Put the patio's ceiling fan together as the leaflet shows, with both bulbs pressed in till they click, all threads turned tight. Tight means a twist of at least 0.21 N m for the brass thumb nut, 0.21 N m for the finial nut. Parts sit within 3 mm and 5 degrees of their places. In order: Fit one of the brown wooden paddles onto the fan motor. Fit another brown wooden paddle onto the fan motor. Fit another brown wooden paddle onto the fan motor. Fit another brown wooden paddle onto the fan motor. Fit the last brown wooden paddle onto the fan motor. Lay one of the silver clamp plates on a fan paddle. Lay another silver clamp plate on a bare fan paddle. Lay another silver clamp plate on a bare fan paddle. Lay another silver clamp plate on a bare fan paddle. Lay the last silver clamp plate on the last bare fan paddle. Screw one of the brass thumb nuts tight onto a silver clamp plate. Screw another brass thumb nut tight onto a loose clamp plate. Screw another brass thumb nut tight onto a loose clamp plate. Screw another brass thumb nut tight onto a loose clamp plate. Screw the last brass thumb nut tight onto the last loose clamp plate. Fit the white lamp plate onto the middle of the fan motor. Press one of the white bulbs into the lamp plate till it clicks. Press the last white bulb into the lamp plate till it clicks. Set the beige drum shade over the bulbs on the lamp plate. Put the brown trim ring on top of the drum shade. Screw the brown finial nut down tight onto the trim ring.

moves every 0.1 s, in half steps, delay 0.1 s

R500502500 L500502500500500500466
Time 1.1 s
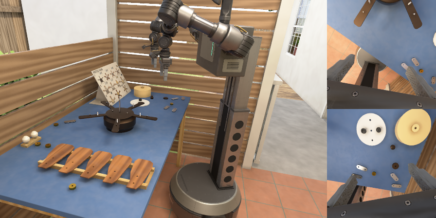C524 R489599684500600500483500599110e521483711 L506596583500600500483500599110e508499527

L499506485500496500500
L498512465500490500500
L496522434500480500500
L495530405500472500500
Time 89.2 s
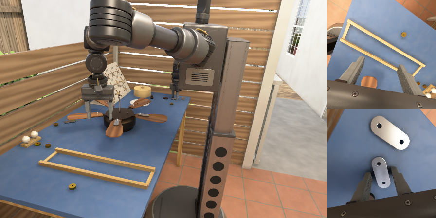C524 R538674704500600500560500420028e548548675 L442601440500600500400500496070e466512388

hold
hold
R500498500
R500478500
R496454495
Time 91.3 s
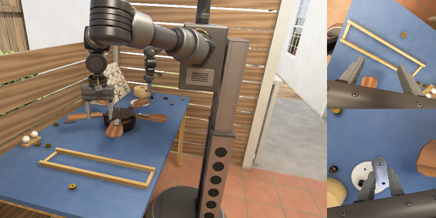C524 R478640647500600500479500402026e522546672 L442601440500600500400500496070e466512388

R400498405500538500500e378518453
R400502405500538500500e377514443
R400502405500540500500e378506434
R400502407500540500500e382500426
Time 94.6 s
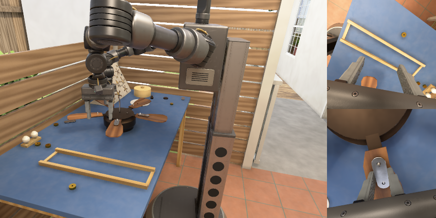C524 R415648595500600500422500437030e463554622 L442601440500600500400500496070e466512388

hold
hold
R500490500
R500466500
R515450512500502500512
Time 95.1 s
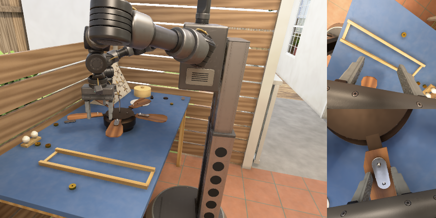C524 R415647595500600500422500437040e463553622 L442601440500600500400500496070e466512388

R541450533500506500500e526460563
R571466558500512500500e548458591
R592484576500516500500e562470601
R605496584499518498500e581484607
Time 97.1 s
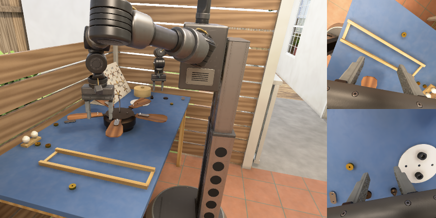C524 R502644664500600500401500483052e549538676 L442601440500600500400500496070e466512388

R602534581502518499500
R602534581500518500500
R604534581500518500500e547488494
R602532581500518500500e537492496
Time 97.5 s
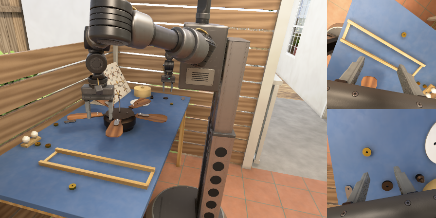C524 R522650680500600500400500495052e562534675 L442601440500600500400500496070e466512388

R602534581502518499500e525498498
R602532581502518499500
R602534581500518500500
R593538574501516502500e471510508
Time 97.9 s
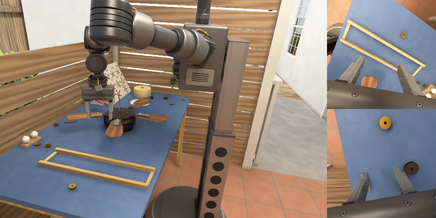C524 R541656695500600500400500507052e567534674 L442601440500600500400500496070e466512388

R578546562503514501500e451528511
R554552541502508499500
R524554519
R506542504
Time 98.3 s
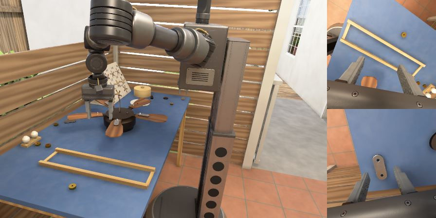C524 R557664707500600500401500516052e559538676 L442601440500600500400500496070e466512388

R502524499
R502508499
hold
hold
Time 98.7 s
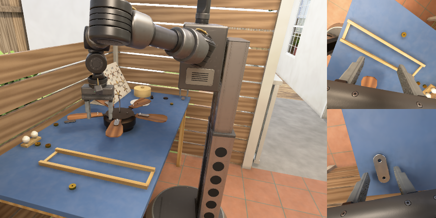C524 R558669708500600500401500516052e555544676 L442601440500600500400500496070e466512388

R497512499
R496522499
R497528499
R500526500500500500463e495526498
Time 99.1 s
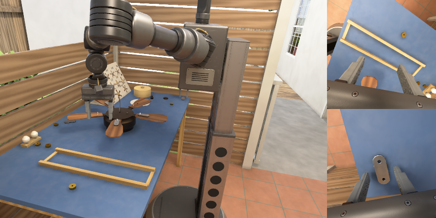C524 R557671708500600500401500516052e553546675 L442601440500600500400500496070e466512388

hold
R502508499
hold
hold
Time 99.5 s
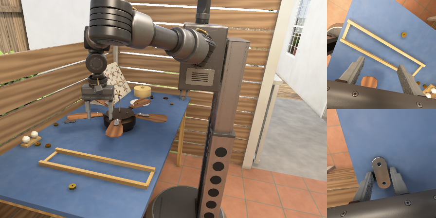C524 R557674708500600500401500516029e553549675 L442601440500600500400500496070e466512388

hold
R500498500
R499478498
R496454495500502500500
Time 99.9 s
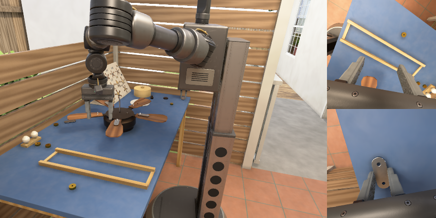C524 R557673708500600500401500516026e553547675 L442601440500600500400500496070e466512388

R476436474500504500500
R453434449498506501500
R427440424498508501500
R417450412498510501500
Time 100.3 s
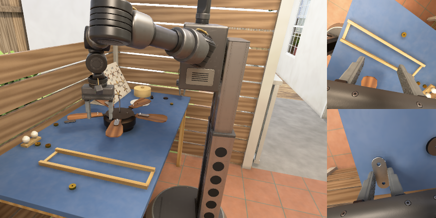C524 R551662702500600500402500519026e560537676 L442601440500600500400500496070e466512388

R410458404499510498500
R407458403499510498500
R407458403500512500500
R407458403498512501500
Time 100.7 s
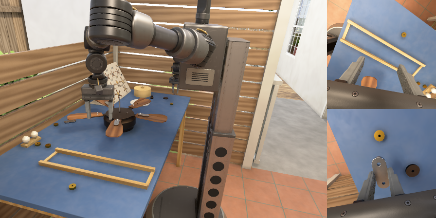C524 R534653684500600500403500526026e564530675 L442601440500600500400500496070e466512388

R407458401498512501500
R407460401498510501500
R405466402500510500500
R405472402500512500500
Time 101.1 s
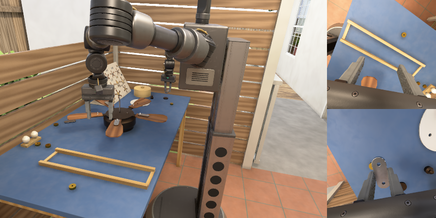C524 R517644665500600500406500533026e561531675 L442601440500600500400500496070e466512388

R402478400500512500500
R404486398499512498500
R405494397499510498500
R404500398500512500500e371556481
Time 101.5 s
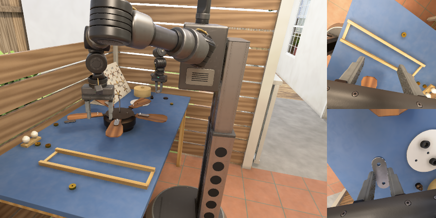C524 R499640646500600500408500540026e546541676 L442601440500600500400500496070e466512388

R404502398500512500500e365550470
R404502398500512500500e357532460
R405502395500510500500e349510448
R404502398500510500500e348484440
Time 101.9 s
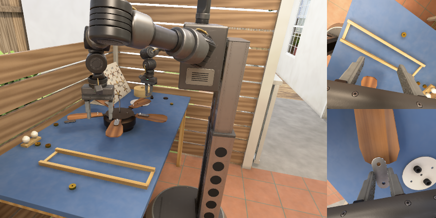C524 R480640627500600500412500547026e520551671 L442601440500600500400500496070e466512388

R407502403500510500500e356470431
R414502411500510500500e379478430
R434500430500508500500e410480440
R452500447498506501500e437486452
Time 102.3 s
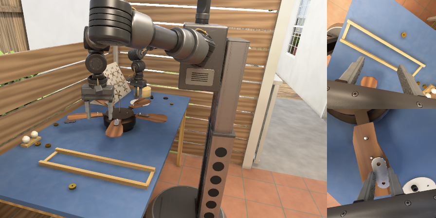C524 R463640608500600500415500553026e493548658 L442601440500600500400500496070e466512388

R476502472e469486477
R492502490
hold
hold
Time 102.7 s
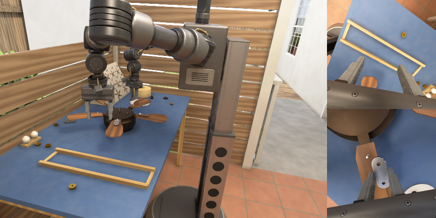C524 R458640603500600500416500554026e484545652 L442601440500600500400500496070e466512388

hold
R509504484
R519508470
R520516466
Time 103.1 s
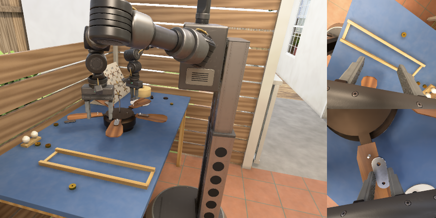C524 R459640602500600500416500554026e484546652 L442601440500600500400500496070e466512388

R515522476
R508528487
R503530497
R501532502
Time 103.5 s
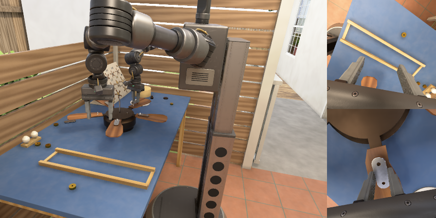C524 R462644598500600500416500554026e482549649 L442601440500600500400500496070e466512388

R501530502
R501520502
hold
R501504502
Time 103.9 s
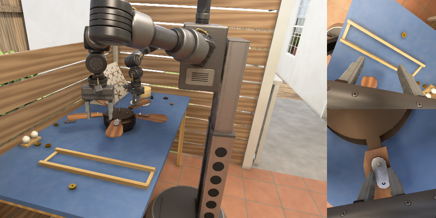C524 R462648598500600499416500554026e482552648 L442601440500600500400500496070e466512388

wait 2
R501504502502500499514 L492514490500478500482
R501502502 L483528476500454500500
R501484502 L474548460500426500500
R498460501 L468558450500410500500
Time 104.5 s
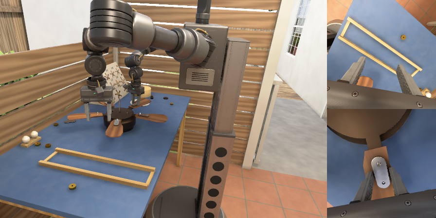C524 R462648598500600500416500554040e482552648 L441603438500600500402500482059e466514387

R499436504 L466564444500402500500e509540482
R500420513e504428518 L467560446500404500500e509534484
R499404528e512404523 L472548457501422502500e506526492
R499396540e522388528 L481536469499442503500e504512494
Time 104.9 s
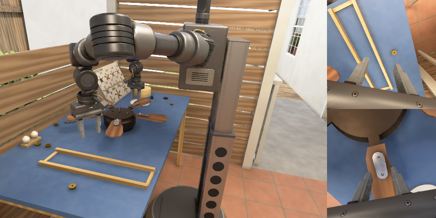C524 R462638599500600500416500554040e482545650 L434614428501600500430501429052e468521384

R499390547e536392530 L490520484499468503500e501510497
R499392547e541396526
R498398543e545412525 L500502500500498500500
R498412537e542420517
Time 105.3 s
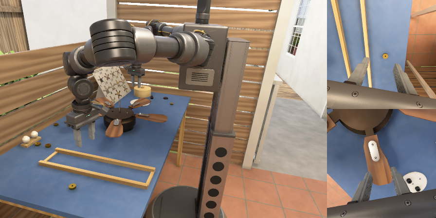C524 R461617607500600500416500554040e488524656 L432619424500600500452500412052e468524383

R498432530e536434511 L500502500
R497452522500500500500e528450507
R500476513e513480502
Re504496501
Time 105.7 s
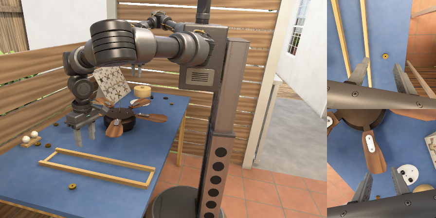C524 R461602613500600500416500554040e495512658 L432619424500600500452500413052e468524383

hold
hold
hold
B501500496
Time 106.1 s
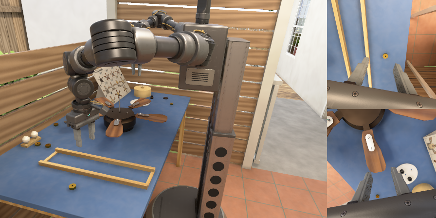C524 R461601614500600500416500554040e496511658 L432619424500600500451500413052e468524383

R500500500 B505500485
B511500468
R499504504 L496502506 B517499450
B522499437
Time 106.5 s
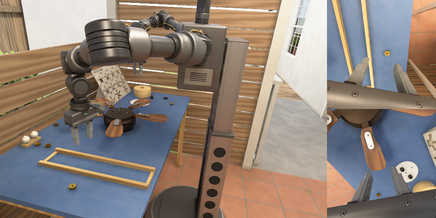C524 R464600617500600500418500557040e500511661 L427619428500600500448500415052e461524387

B524499431
R499504504 B525498430
B524498430
B522499437
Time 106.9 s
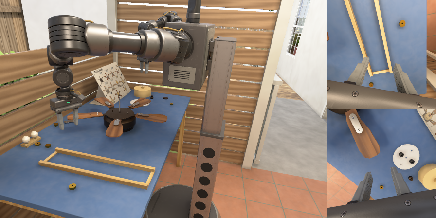C524 R475601636500600500431500572040e520511671 L402619458500600500433500426052e429524410

B517499450
B512499464
R501500496 B507500479
B503500489
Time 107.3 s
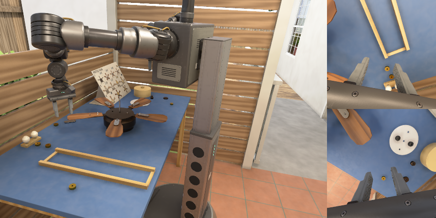C524 R487601649500600500442500582040e537511677 L388619484500600500422500437052e407524432

R498500494 L502502493 B499500487
R499500498 B498500473
R503502501 L503500501 B498500458
B498500445
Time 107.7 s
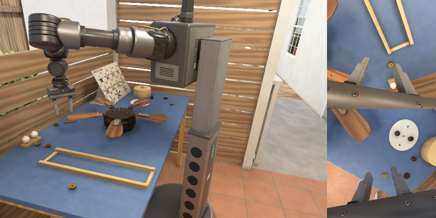C524 R492601650500600500446500584040e543511677 L387619490500600500419500441052e403524438

L501500508 B498500435
R503502503 B497500428
L500502500 B497500424
B497500422
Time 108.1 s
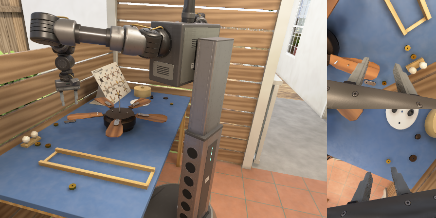C524 R517601656500600500462500592040e572511673 L384619518500600500410500456052e391524463

R501502497 B497500423
B497500426
B497500432
B498500439
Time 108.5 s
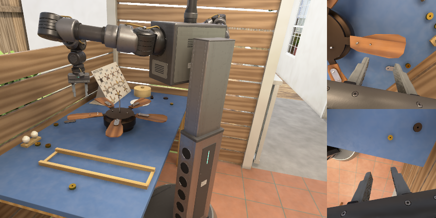C524 R549601657500600500483500599040e605511661 L389619551500600500403500477052e383524496

B498500451
L499502496 B498500465
R496500499 B499500479
hold
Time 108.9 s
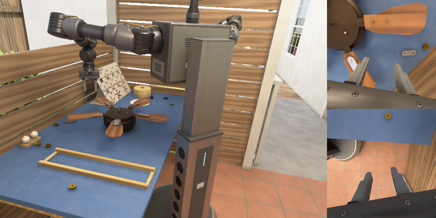C524 R571601653500600500499500600040e628511648 L396619573500600500400500492052e382524521

L497504497
R496502501
L499502498
hold
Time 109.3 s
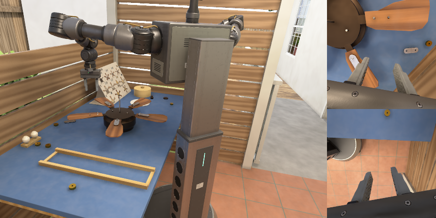C524 R571601653500600500499500600040e628511648 L396619574500600500400500493052e382524521

hold
hold
hold
L485518499500480500500
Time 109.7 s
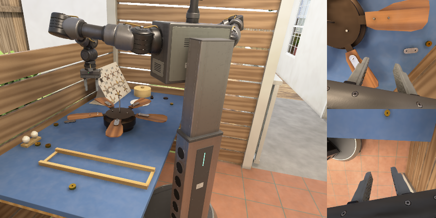C524 R571601653500600500499500600040e627511648 L396619574500600500400500493052e382524521

L470536498500456500500
L448560497500426500500
L434574497500408500500
L425586496500394500500
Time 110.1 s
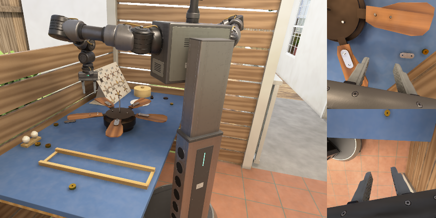C524 R571601653500600500499500600040e627511648 L391624573500600500405500468052e381528520

L420590496500388500500
L420590496501386502500e505554513
L420588496501386502500e507554521
L421588498501386502500
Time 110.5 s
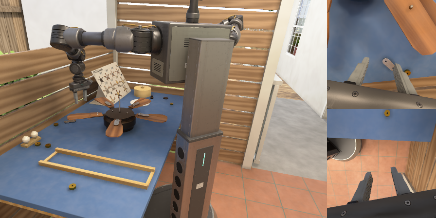C524 R571601653500600500499500600040e627511648 L376641573501600500450500413052e382538522

L423590497501390502500
L434588497501406502500
L449586499500426500500
L471574502500456500500
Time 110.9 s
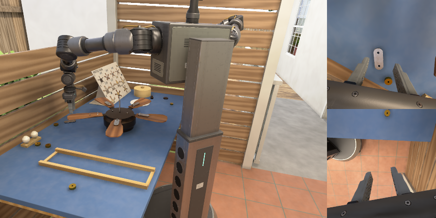C524 R571601653500600500499500600040e627511648 L362657572500600500519500402052e385551528

L488560502501480502500
L498536501
hold
hold
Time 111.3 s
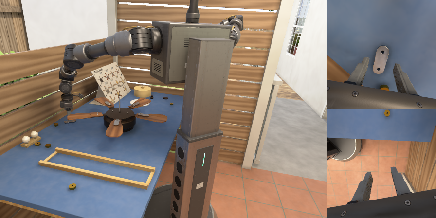C524 R571601653500600500499500600040e627511648 L358669572500600500538500408052e389561534

hold
L498512501
L496522501500498500500
L498528501
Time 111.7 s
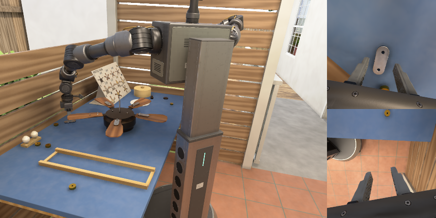C524 R571601653500600500499500600040e627511648 L358669572500600500538500407052e389562534

L499524503
L500516500
hold
hold
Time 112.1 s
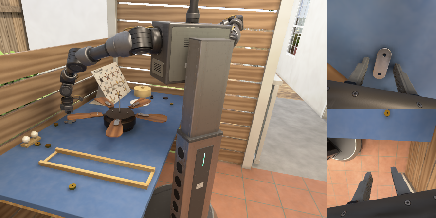C524 R571601653500600500499500600040e627511648 L357674572500600500539500408052e392566537

L501500502500500500463
hold
hold
hold
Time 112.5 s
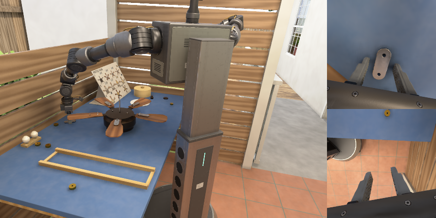C524 R571601653500600500499500600040e627511648 L357674572500600500539500408044e392566537

hold
hold
L500500500
L500482500
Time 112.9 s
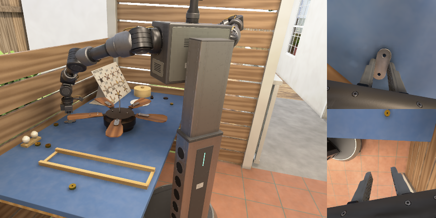C524 R571601653500600500499500600040e627511648 L357674572500600500539500408026e392566537

L501460497
L513436494
L528422488
L549412481500502500500e463424428
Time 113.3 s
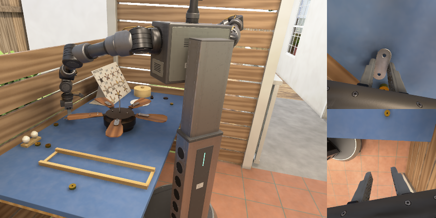C524 R571601653500600500499500600040e627511648 L359665572500600500539500408026e388560533

L567412473
L582416468499502498500
L589426465499502498500
L597440462
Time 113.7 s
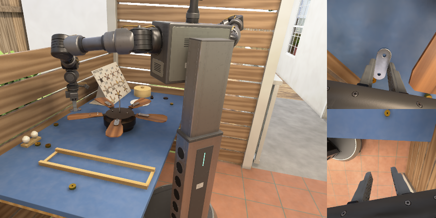C524 R571601653500600500499500600040e627511648 L372648567499600500538501407026e382547518

L602454459499502498500
L602472459499502498500
L593488462
L574498470499502498500
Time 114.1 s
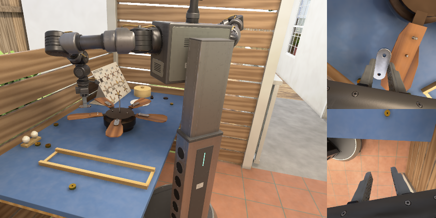C524 R571601653500600500499500600040e627511648 L392640558499600501536501407026e380543506

L554502479
L530502490
hold
hold
